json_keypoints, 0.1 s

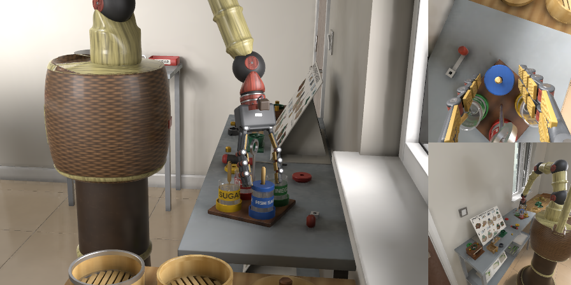R 495 -467 108, 15 -40 -91, -94 -35 0, 68. Camera 472 -1832 603, -7 96 -29, 100 7 1
{"arm": {"points": [477.3, -419.6, 217.0, 536.3, -452.1, 108.3, 453.7, -482.6, 108.3]}}

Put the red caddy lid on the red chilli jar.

{"arm": {"points": [477.8, -420.2, 235.2, 536.8, -452.7, 126.5, 454.1, -483.1, 126.5]}}
